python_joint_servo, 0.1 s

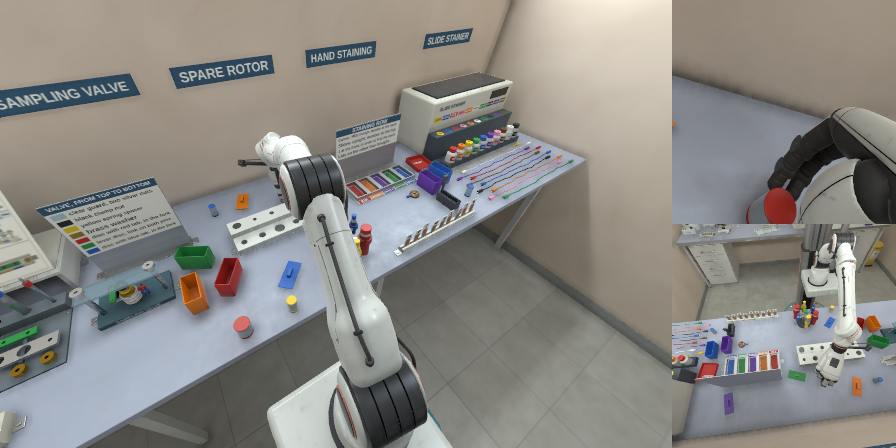R joints 9 47 67 -33 39 27, 854 -149 47, -1 0 -100, 86 -50 -1, 36, tips 22 35 177, 34 92 178, 9 92 178, -14 57 94, -30 56 85. Torso joints 433. Base. Head -32 45. Camera 12 113 702, 60 -37 -71, -52 -85 0
arm.servo_j([0.150, 0.813, 1.169, -0.584, 0.687, 0.475])
arm.gripper.move(0.036)
arm.move_thumb(0.022, 0.035, 0.177)
arm.move_index(0.034, 0.092, 0.178)
arm.move_middle(0.009, 0.092, 0.178)
arm.move_ring(-0.014, 0.057, 0.094)
arm.move_little(-0.030, 0.056, 0.085)
torso.move(0.433)
base.move(0.000, 0.000, 0.000)
head.move(-0.551, 0.781)

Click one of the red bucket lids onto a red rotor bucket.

arm.gripper.move(0.020)
arm.move_thumb(0.023, 0.047, 0.174)
arm.move_index(0.033, 0.088, 0.176)
arm.move_middle(0.009, 0.089, 0.176)
arm.move_ring(-0.014, 0.057, 0.091)
arm.move_little(-0.030, 0.056, 0.082)
